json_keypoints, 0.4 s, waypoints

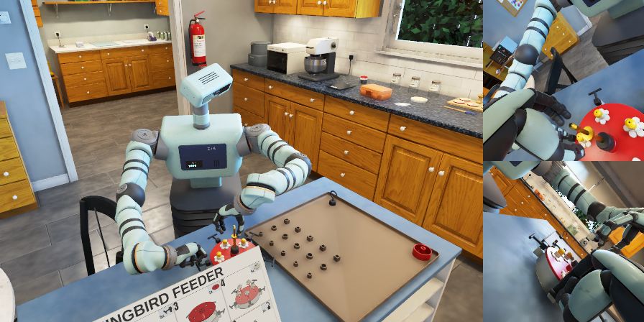R 593 -16 41, -21 37 -91, -44 79 42, 0, tips 18 37 68, 15 40 104, 5 37 63. L 574 80 136, 0 0 -100, 49 87 0, 37, tips 12 -14 104, 20 -64 105, 5 -64 105. Base. Camera 1341 47 752, -89 8 -45, 9 100 -1
{"right": {"points": [618.3, -60.0, 149.5, 597.8, -23.8, 36.5, 589.0, -7.9, 45.0], "thumb": [17.6, 37.2, 67.6], "index": [14.5, 40.5, 104.4], "middle": [4.9, 36.6, 62.9]}, "left": {"points": [573.8, 80.3, 256.4, 587.7, 104.9, 136.4, 559.8, 55.6, 136.4], "thumb": [12.1, -14.3, 104.3], "index": [20.1, -63.7, 105.5], "middle": [5.2, -63.7, 105.2]}, "base": [0.0, 0.0, 0.000]}

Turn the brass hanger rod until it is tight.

{"right": {"points": [618.3, -59.9, 149.5, 597.8, -23.7, 36.5, 589.0, -7.8, 45.0], "thumb": [18.2, 37.2, 67.2], "index": [14.5, 40.8, 104.5], "middle": [4.9, 36.6, 62.8]}, "left": {"points": [573.8, 79.5, 289.7, 587.9, 104.3, 169.7, 559.8, 54.8, 169.7], "thumb": [12.2, -14.3, 104.3], "index": [19.8, -63.8, 105.2], "middle": [5.1, -63.7, 104.9]}, "base": [0.2, 0.0, 0.000]}
